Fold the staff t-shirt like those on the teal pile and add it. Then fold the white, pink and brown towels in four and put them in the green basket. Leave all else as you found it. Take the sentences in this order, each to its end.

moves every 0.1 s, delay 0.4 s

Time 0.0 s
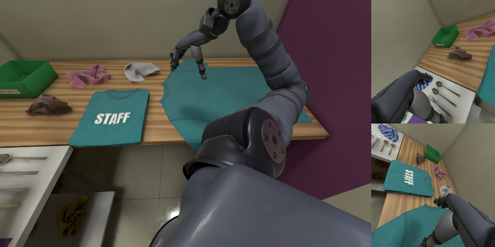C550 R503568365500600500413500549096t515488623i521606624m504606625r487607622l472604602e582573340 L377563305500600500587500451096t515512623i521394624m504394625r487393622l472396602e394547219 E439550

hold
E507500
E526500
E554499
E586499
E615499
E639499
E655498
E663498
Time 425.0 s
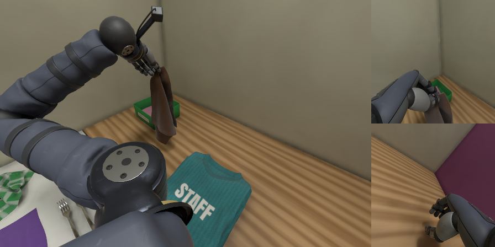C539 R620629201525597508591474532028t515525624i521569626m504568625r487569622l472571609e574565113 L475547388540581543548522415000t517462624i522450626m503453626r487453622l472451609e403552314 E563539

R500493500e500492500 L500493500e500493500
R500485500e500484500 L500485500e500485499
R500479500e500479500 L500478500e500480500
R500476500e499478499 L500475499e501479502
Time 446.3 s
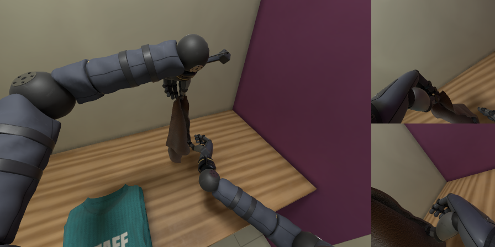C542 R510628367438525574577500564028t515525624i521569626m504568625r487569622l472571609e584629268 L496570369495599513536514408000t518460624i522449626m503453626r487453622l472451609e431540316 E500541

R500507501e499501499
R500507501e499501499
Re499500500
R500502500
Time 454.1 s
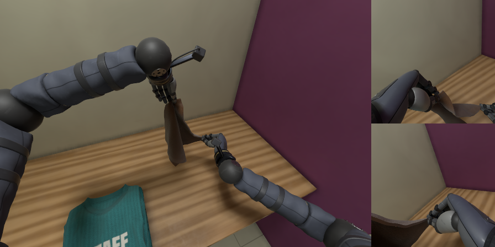C542 R524622363440551561565487575000t516543624i522551626m503544624r487547621l472549609e604615272 L490571363519597513523508403000t518460624i522449626m503453626r487453622l472451609e410549311 E500541

R511487493496496490500 L496508494500505494500
R512486493496496490500 L497508494501505494500
R511487492496495490500 L497509495501505494500
R511487492496495491500 L497511494500505494500
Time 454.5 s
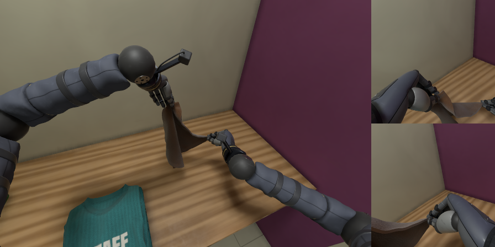C542 R529617359444562555559483579000t516544624i522551626m503544624r487547621l472549609e611607274 L488574360530595511517506402000t518460624i522449626m503453625r487453622l472451609e402553307 E500541

R510487493496496490500 L498512494500504494500
R510488492496496490500 L498512495500504494500
R510488492496495490500e510480504 L499511496500504495500
R510488492496495490500e509480504 L500511495500505495500
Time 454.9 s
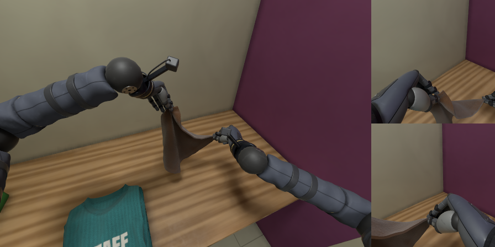C542 R534612356450572548552480583000t516544624i522551626m503544624r487547621l472549609e615601275 L487577358538592510511506401000t518460624i522449626m504453625r487453622l472451609e397557304 E500541

R509489493496496490500e507483504 L501511495500504495500
R508490492496496490500 L501511495500503495500
R508491493496495491500 L501511496500503496500
R507491493496495491500 L501511496500503496500
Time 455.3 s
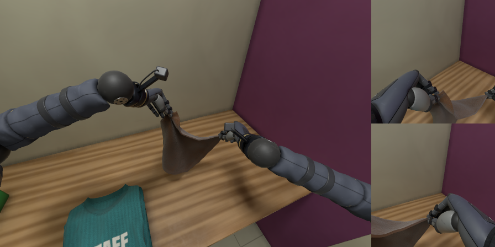C542 R539606352459582540542478588000t516544624i522551626m503544624r487547621l472549609e620591277 L487582356546588507505506400000t518460624i522449626m504453625r487453622l472451609e391563299 E500541

R506491493496496491500 L501511496500503496500
R505492493496496491500 L501510497500503496500
R504493494496496491500 L501510497500503497500
R504493494496496491500 L501509497501503497500
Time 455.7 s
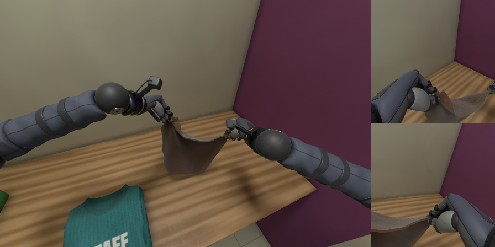C542 R542603349468588534534478591000t516544624i522551626m503544624r487547621l472549609e622587278 L487586354552585505500505400000t518460624i522449626m504454625r487453622l472451609e389567297 E500541

R504494494497497492500 L501509497501502497500
R504495494497497493500 L501509497500502497500
R503495495497497493500 L501508497500502497500
R503495496497497494500 L501507498500502497500
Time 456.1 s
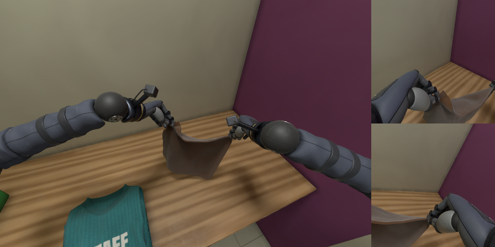C542 R546599346479594526525480595000t516544624i522551626m503544624r487547621l472549609e622581281 L488591352557582502496506400000t518460624i522449626m504454625r487453622l472451609e387571293 E500541

R502496496498497495500 L501507498500502498500
R502497496498498495500 L500506498
L500504498500501499500
hold
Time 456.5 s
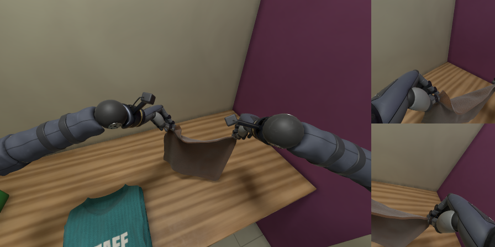C542 R547597343489597521518481597000t516544624i522551626m503544624r487547621l472549609e621579283 L489594351561580501493507400000t518460624i522449626m504454625r487453622l472451609e385574291 E500541

hold
hold
hold
hold
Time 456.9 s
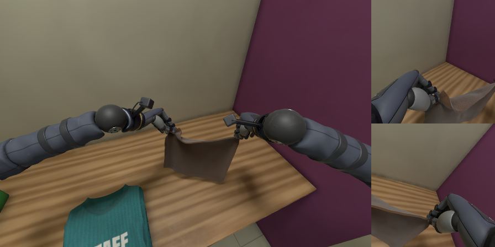C542 R548596342493598518515483597000t517544624i522551626m503544624r487547621l472549609e621578284 L489596350562579500492507401000t518460624i522449626m504454625r487453622l472451609e385575291 E500541

L500500500
hold
hold
hold
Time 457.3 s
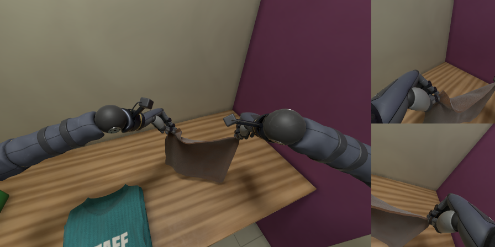C542 R548596342493598518515483597000t517544624i522551626m503544624r487547621l472549609e621578284 L489596350562578500492507401000t518460624i522449626m504454625r487453622l472451609e385575290 E500541

hold
hold
hold
hold
